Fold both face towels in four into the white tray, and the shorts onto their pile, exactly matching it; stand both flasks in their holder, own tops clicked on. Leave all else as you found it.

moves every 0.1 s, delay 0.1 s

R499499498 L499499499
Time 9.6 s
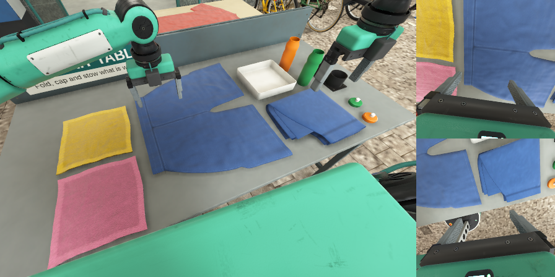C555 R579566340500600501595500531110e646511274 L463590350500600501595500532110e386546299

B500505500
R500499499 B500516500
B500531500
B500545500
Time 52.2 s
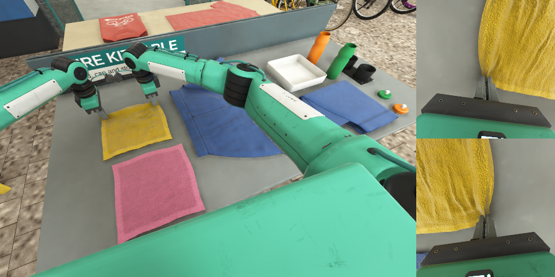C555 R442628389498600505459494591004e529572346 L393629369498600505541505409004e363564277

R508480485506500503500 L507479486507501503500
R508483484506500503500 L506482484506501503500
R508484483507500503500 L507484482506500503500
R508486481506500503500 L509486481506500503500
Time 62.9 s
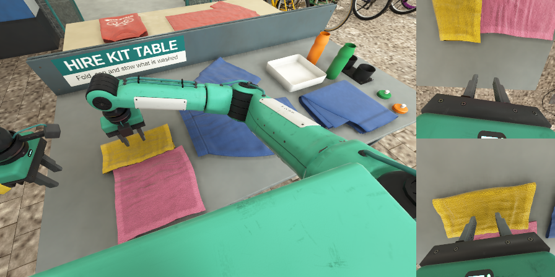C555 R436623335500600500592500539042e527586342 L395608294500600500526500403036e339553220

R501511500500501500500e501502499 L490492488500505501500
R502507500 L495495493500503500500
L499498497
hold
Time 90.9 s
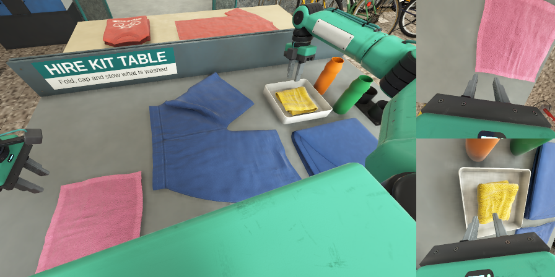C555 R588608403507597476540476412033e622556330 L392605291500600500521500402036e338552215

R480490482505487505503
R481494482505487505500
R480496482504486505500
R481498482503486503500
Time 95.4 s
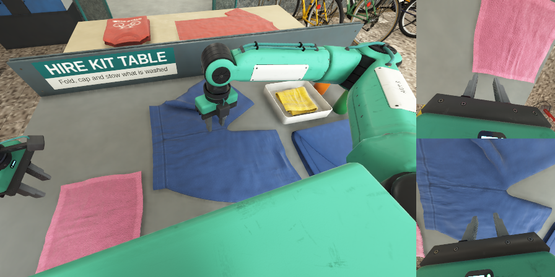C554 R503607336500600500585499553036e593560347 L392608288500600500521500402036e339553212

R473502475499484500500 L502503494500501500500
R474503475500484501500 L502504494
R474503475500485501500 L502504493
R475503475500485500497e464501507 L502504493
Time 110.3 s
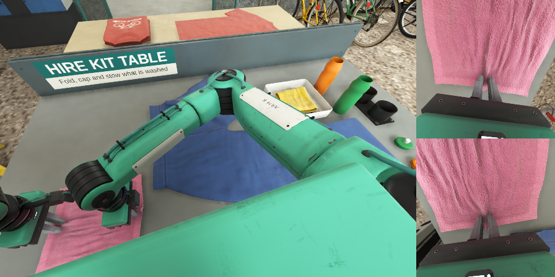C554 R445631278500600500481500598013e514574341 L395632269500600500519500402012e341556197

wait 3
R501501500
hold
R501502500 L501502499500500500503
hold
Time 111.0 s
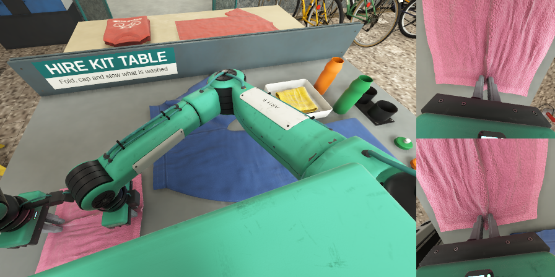C554 R445631278500600500481500598013e514574341 L395633269500600500519500402012e341556197

L501501499
L501501500500500500497
hold
hold
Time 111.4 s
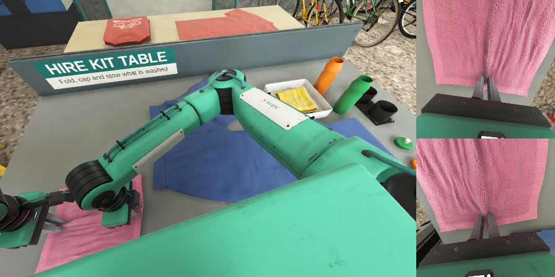C554 R445631278500600500481500598013e514574341 L395632269500600500519500402010e341556197

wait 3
L501501499500500500503
hold
hold
L500501500499500500497
hold
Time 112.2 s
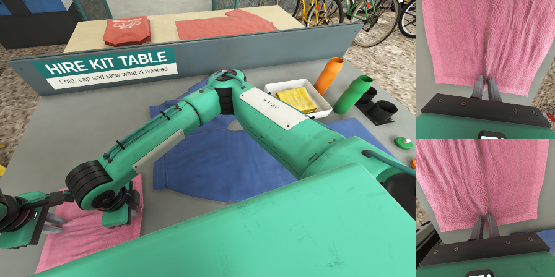C554 R445631278500600500481500598013e514574341 L395632269500600500518500402012e341556197

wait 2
L501502499
hold
L501501499
L501501499500500500503
hold
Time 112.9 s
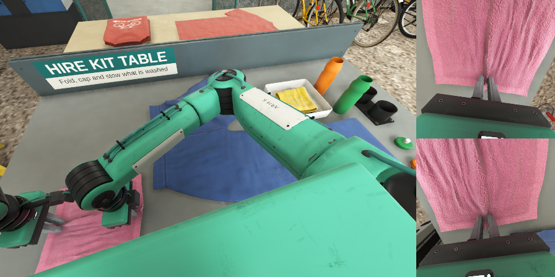C554 R445631278500600500481500598013e514574341 L395632269500600500518500402013e341556197

L501501499500500500497
hold
hold
hold
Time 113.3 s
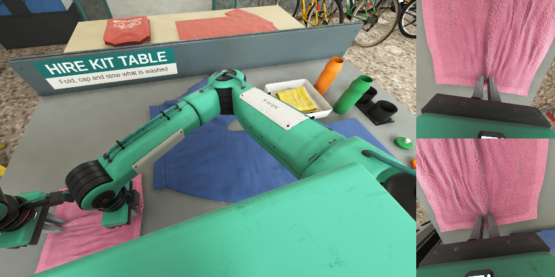C554 R445631278500600500481500598013e514574341 L395632269500600500518500402010e341556197

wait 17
R501502500500500500494 L500502500500500500495
R501502500500500500494 L500502500500500500495
R501502500500500500495 L501501499500499500495
L501501499
hold
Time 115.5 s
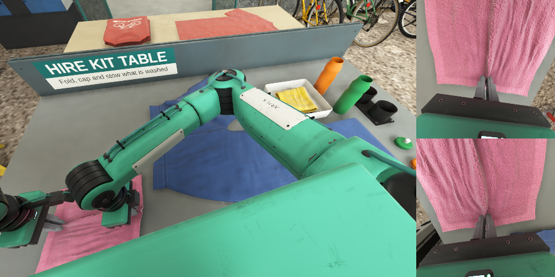C554 R445631278500600500481500598004e514574341 L395632269500600500519500402004e341556197

hold
R502501500500500500490 L501501499500500500490
hold
R501502500
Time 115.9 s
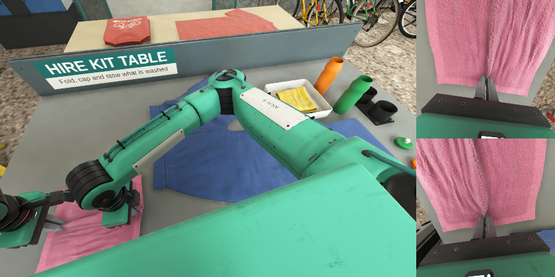C554 R445631278500600499481500598004e514574341 L395632269500600501519501402004e341556197

hold
hold
L500502499
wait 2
R501497501 L500497500499500500500
R501492502 L500491502
R500485504 L500485504
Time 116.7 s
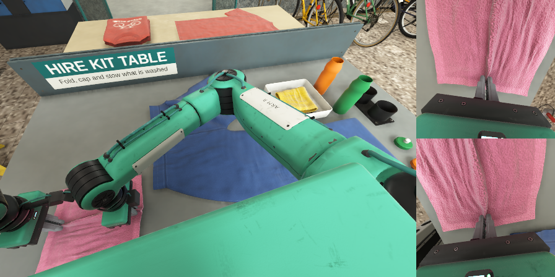C554 R445630279500600500481500598004e514573341 L395632269500600500519500402004e341556197

R500479505501500500500 L501479504
R501477505 L500477505
R500477505 L500477505
R500478505 L500477505
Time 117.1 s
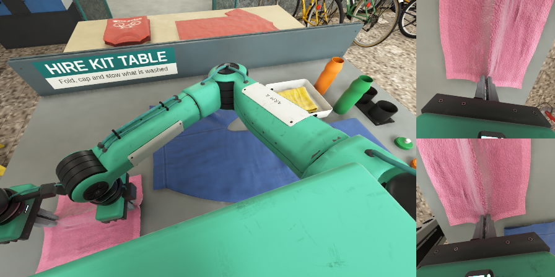C554 R445622281500600500481500598004e514568342 L395623272500600500519500402004e341555198

R499476505 L499476505
R500474505 L500475505
R500473505 L500473505
R500473505 L500473505
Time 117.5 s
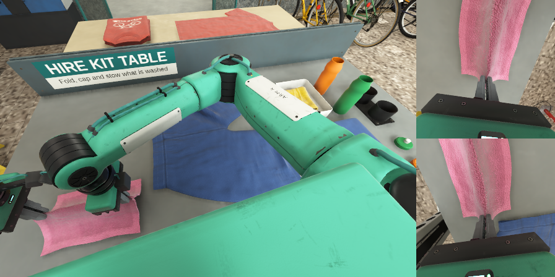C554 R444611283500600500481500598004e515562343 L394613274500600500519500402004e340554199

R500475505 L500475505
R500481506 L500481506
R500487508 L500486508499500500500
R499493512498500499500 L499492512497500500500
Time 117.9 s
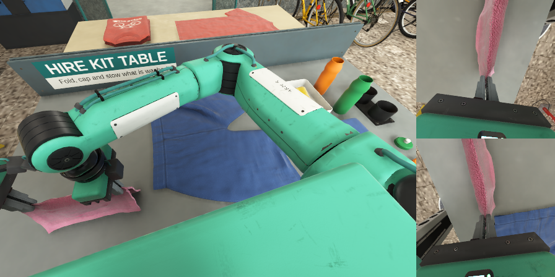C554 R444602286500600500481500598004e515558344 L394604277500600500519500402004e340553202

R498497515495500499500 L498497516495500499500
R497499519493500499500 L497500519494500499500e498499529
R497500521493500499500 L497500521493500499500
R497502519493500499500 L497501519493500499500
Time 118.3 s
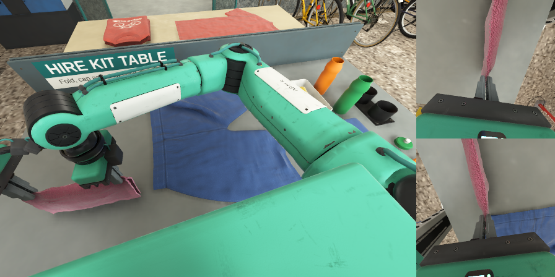C554 R442601293502600493481507598004e520560346 L392603284502600492519492402004e339553214

R497505517494500499500 L497504517494500499500
R498508516494500499500 L498508516494500499500
R498511515494500499500 L498511516494500499500
R498514516494501499500 L498514516494500499500
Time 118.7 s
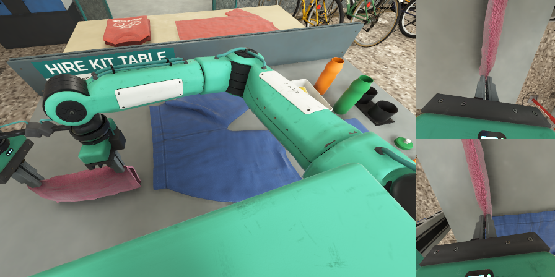C554 R441604301503599484481517597004e523565346 L391606292504598482519482403004e340555224

R498515516494501499500 L498515515494500499500
R499515515494500499500 L498514515494500499500
R498513515494500499500 L498513516495500499500
R498512515495500499500 L498512515495500499500
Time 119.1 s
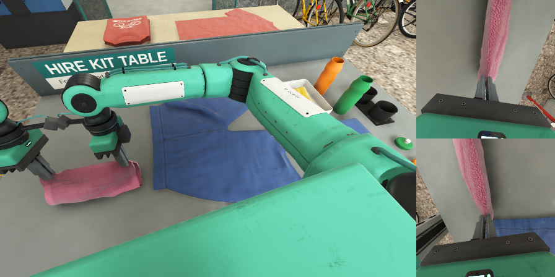C555 R439611308505597475482526595004e526570346 L389612298505596474518473405004e341557233

R498512515495500499500 L498512515495500500500
R498512515496500499500 L498512516496500500500
R498512516495500499500 L498512516496500499500
R498512515495500499500 L498512515495500499500e507503523
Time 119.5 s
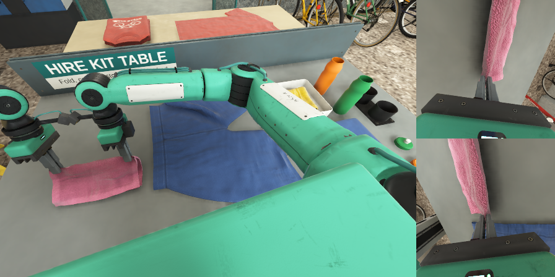C555 R438616315506595468482532593004e526574345 L388618305506594467518467407004e343560241

R498512516495500499500 L498512515495500499500
R498512516496500499500e497503498 L498511516496500500500
R498512516496500500500 L498511516496500500500
R498511516497500500500 L498511516496500499500
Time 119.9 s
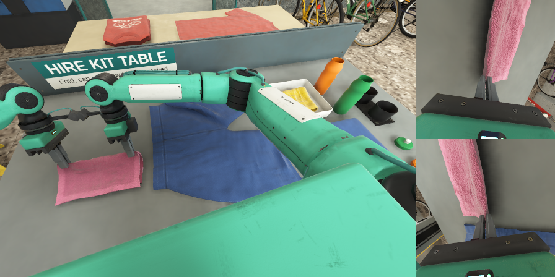C555 R437622322508592462483539590004e525576345 L387624312507592461518460410004e346562250

R498511516497500499500 L498511516497500499500
R498510514497500499500 L498510515497500500500
R499508512497500500500 L499508512497501500500
R500506509498500500500 L500506509
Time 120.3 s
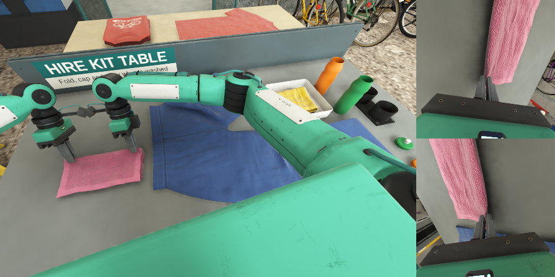C555 R435627328509590457483544588004e524578343 L386629319508590456517455412004e350565257

R500504506 L500504506499500500500
hold
hold
hold
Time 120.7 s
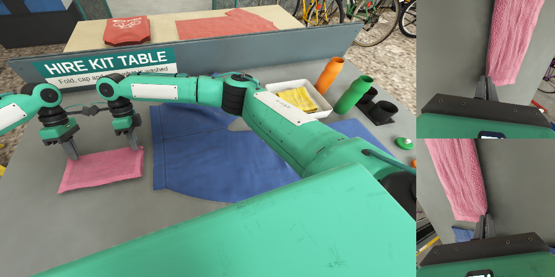C555 R435628331509589456483545588004e523578343 L385630321508589455517454413004e351565259

R501499500499500500500
hold
hold
R501499499500500500510 L501498500500500500510
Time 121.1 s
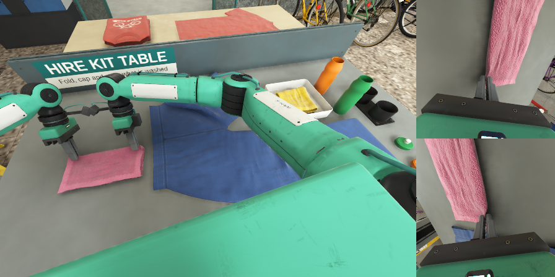C555 R435628331509589456483545588004e523578343 L385630321508589455517454413004e351565259

R502498499500500500515 L501498500500500500515
R502497499 L501497500
R501497500500500500509 L501497500499500500509
R501497500
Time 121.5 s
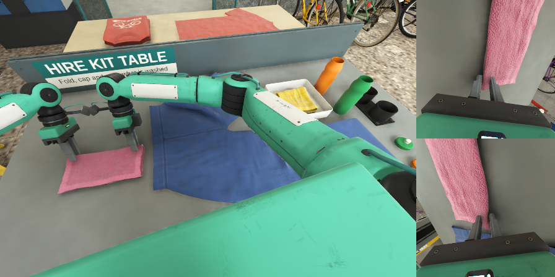C555 R435628331509589456483545588028e523578343 L385630321509589455517454413027e351565259

L501498499500500500500
hold
hold
hold
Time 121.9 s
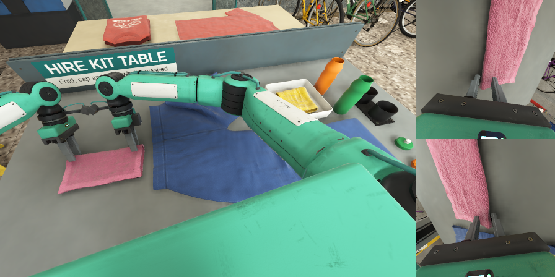C555 R435627331509589456483545588028e523578343 L385629321509589455517454413028e351565259

hold
R500488505503502500500 L500489504504500501500
R499478510507504501500 L499479509508500502500
R499475510510506501500 L497473511510500502500
R499481507510509500503 L496475510510500502500
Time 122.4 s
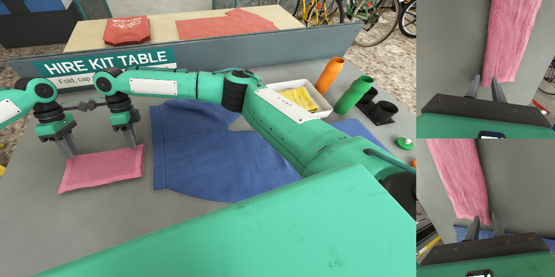C555 R434622334507592461486539591028e524573344 L384624324507592461517461410028e350562257

R497487503509512498500 L494480508509500502500
R497493498507514498500e498491501 L492485507507500501503e496491496
R496496495506515498500e498492501 L489488505506500501500
R496497493506515498504 L488490504505500501500
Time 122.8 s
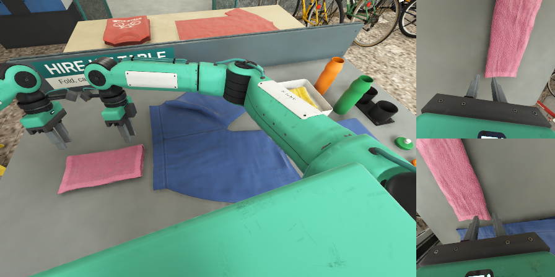C555 R433617334503596472504528596031e524569346 L381617328505596473518472406031e348558254

R495497491506515498500 L488490503506500501500
R494497490505515498500 L486491503506500501500
R493498490505515498500 L485492502506500502500
R493498489506514498504 L486494502505499502503
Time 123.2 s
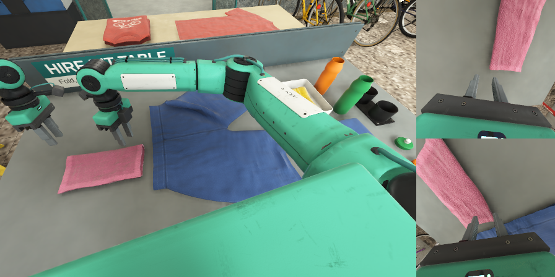C555 R430617331501598479527520594035e522567345 L375613329504598481518480404031e346557250

R493499490506515498500 L487494501506500501500
R494499490506515498500 L487494500506500501500
R494499490505515498500 L488494500505500501500
R493498490504515498500 L490494500504500501500
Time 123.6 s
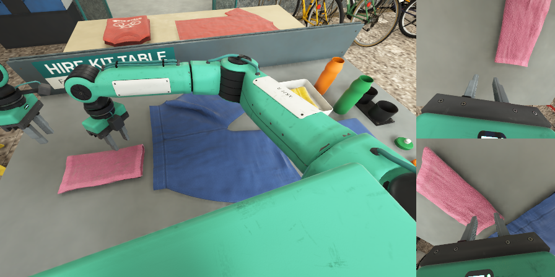C555 R427616327501599487547510588039e518566344 L369611330502599489519489402034e344556245

R492499491504515499500e488496495 L490494499503500501500
R492500491503516500503e490496496 L490494498503500501500
R491500489502516500500 L490494498
R490500489502516500500 L491494498502500500500
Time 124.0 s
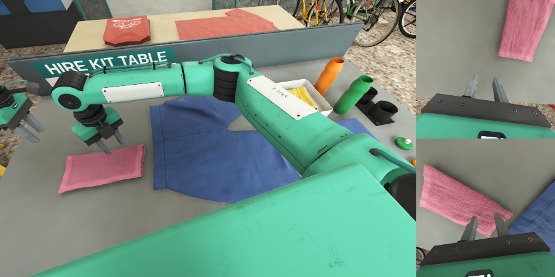C555 R423617323501600492567506574042e514564342 L364609330501600494519493402034e343555242

R489500489502516500500 L490494499
R490501489502516500500 L490494498502500501500
R490501489502516500500 L491494498502500501500
R490501489502515500500 L492495498
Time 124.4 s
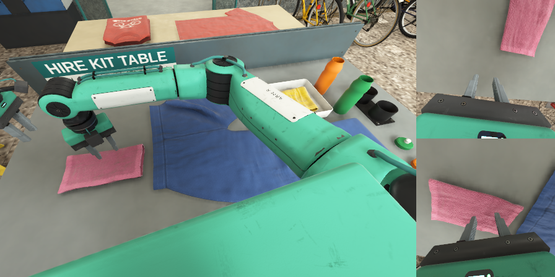C555 R418617319500600495582503557042e509565339 L359607329501600496519496402034e343555239

R491502491502515500500 L493496499502500500500
R492503492503516500500 L494496499e499497496
R494504493503516500500 L495497499502500501500e499495497
R496504494502515500500 L497497499e500499499
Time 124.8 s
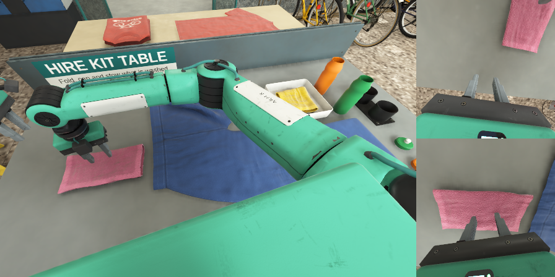C555 R414619315500600498593501536042e504565336 L356605329501600498519498402034e342554237

R498505497501513500500 L499498499501500501500e500502500
R500506499501510500500 L500498500501500500500
R501511499501506500500
R501513499
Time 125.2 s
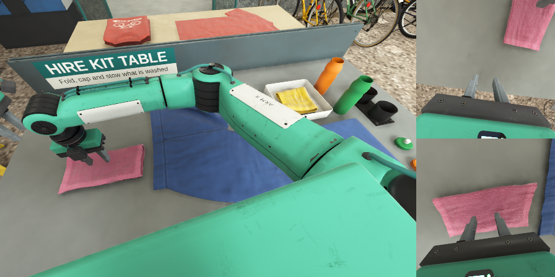C555 R412622314500600500598500519042e503567335 L355605329500600500519500402034e342554237

R501510499
hold
hold
hold
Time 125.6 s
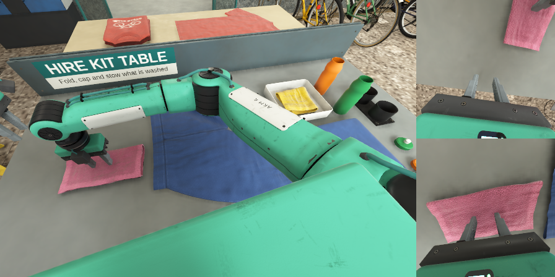C555 R412625314500600500598500518042e503569335 L355605329500600500519500402034e342554237

hold
hold
hold
R502498500
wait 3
R502503498500499500500
R503509497500498500500
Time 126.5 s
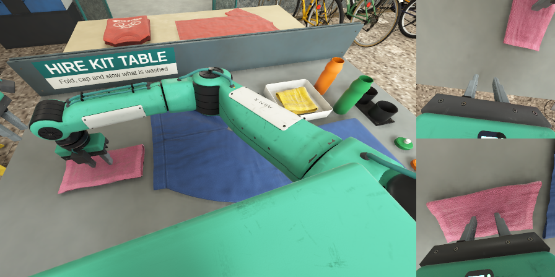C555 R413625314500600500598500519042e504569335 L355605329500600500519500402034e342554237

R503512497500498500500
R503512498
R502509499
R501505499
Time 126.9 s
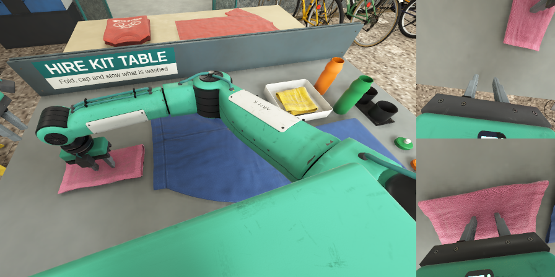C555 R413630313500600500598500521042e504572335 L355605329500600500519500402034e342554237

R501503499
hold
hold
R501502500
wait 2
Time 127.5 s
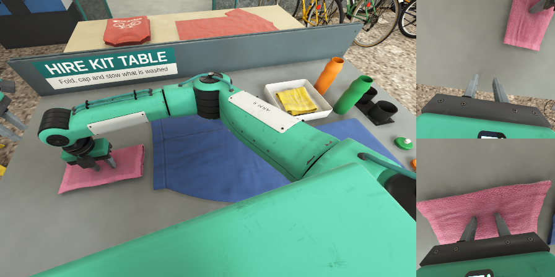C554 R413630313500600500598500521042e504572335 L355605329500600500519500402034e342554237

hold
hold
R501502499500500500494
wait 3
R501502500500500500494
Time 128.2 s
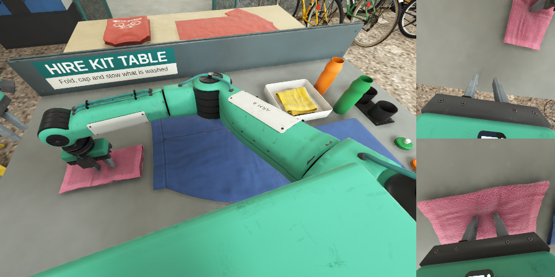C554 R413630313500600500598500521036e504572335 L355605329500600500519500402034e342554237

hold
hold
hold
R502502499500500500494
hold
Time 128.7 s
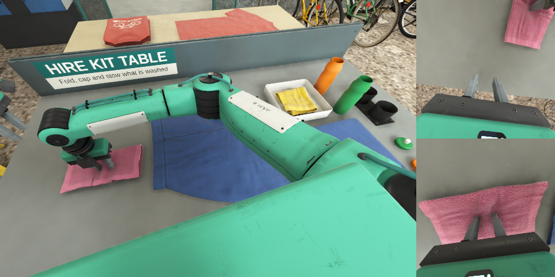C554 R413630313500600500598500521024e504572335 L355605329500600500519500402034e342554237

hold
hold
R501502500500500500494
hold
hold
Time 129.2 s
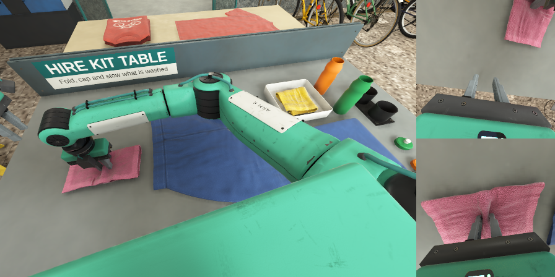C554 R413630313500600500598500521019e504572335 L355605329500600500519500402034e342554237

hold
R501502499500500500494
hold
hold
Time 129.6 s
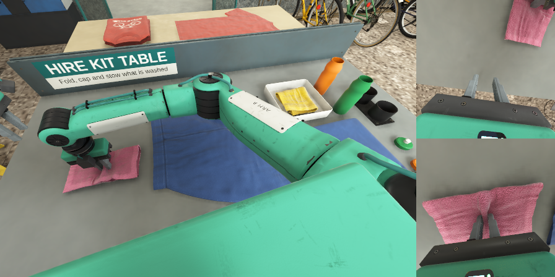C554 R413630313500600500598500521014e504572335 L355605329500600500519500402034e342554237

hold
R502502499500500500493
R502502499500500500493
R501502500500500500495
R501502500500500500495
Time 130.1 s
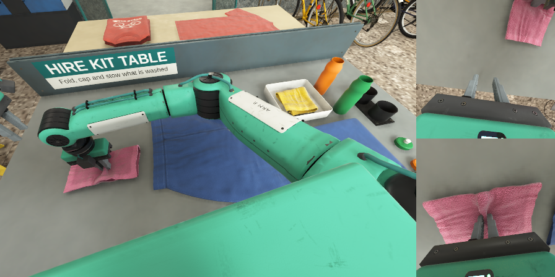C554 R413630313500600500598500521009e504572335 L355605329500600500519500402034e342554237

hold
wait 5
R501495500
R501487500
R501477500
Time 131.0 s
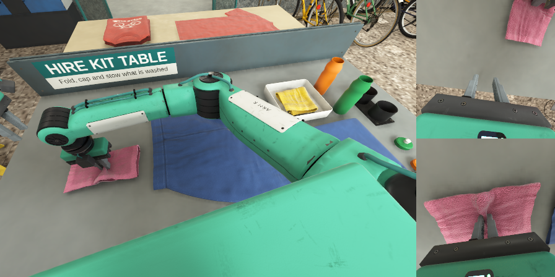C555 R413628313500600500598500521008e504571335 L355605329500600500519500402034e342554237

R502469500
R502467500
R501467501
R502465501e499481502
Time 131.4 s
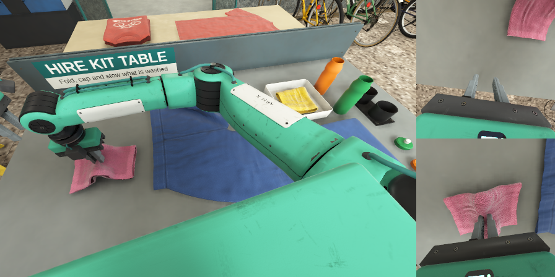C555 R413615314500600500598500521008e504565336 L355605329500600500519500402034e342554237

R503463501e499479502
R504465501e501482502
R506470502500501500500e501484502
R509477503500503500500e506490504
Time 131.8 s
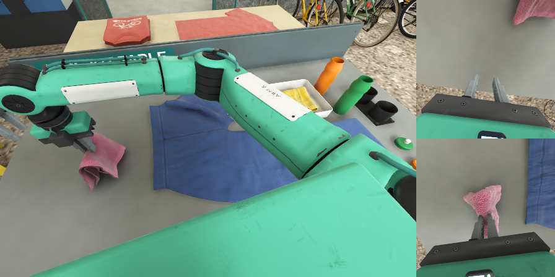C555 R415601315500600500598500521008e504557338 L355605329500600500519500402034e342554237

R514483503500505500500e509494506
R522487504500507500500
R531489507500509500500
R540491509500510500500
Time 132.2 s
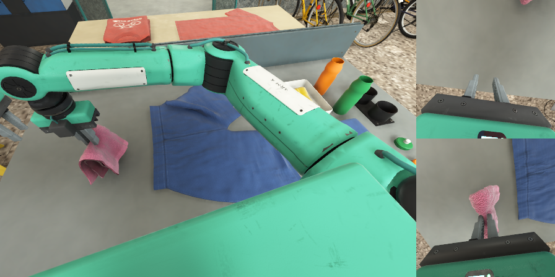C555 R423595317500600500599500511008e512555342 L355606329500600500519500402034e342554237

R545492509500509500500e539499518
R548493509499509499500e542486518
R548495509499509499500e543485515
R546496508500509500500e544494513
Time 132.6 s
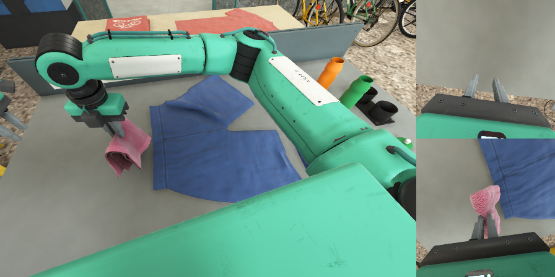C555 R442593321500600500600500498008e530551349 L355605329500600500519500402034e342554237

R545498508500510500500e542501510
R544499508500510499500e541503508
R544500508499510499500e541502506
R544499507499510499500
